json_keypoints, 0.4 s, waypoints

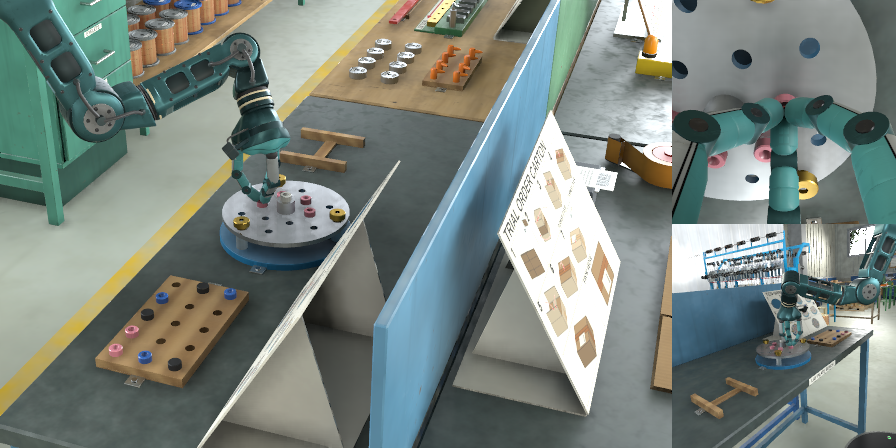R 472 -65 77, 0 0 -100, -8 100 0, 1, tips 0 -10 153, 9 5 153, -6 4 153. Base. Camera -131 -1537 940, 39 77 -50, 89 -45 1
{"arm": {"points": [471.7, -64.9, 197.2, 472.7, -75.5, 77.2, 471.1, -54.4, 77.2], "thumb": [0.0, -9.8, 152.5], "index": [8.5, 4.9, 153.0], "middle": [-6.1, 3.5, 153.1]}, "base": [0.0, 0.0, 0.000]}

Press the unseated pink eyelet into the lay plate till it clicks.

{"arm": {"points": [466.8, -63.7, 180.5, 467.7, -73.7, 60.5, 466.2, -53.8, 60.5], "thumb": [0.0, -4.7, 150.7], "index": [2.1, 0.7, 150.3], "middle": [1.0, -0.5, 150.1]}}
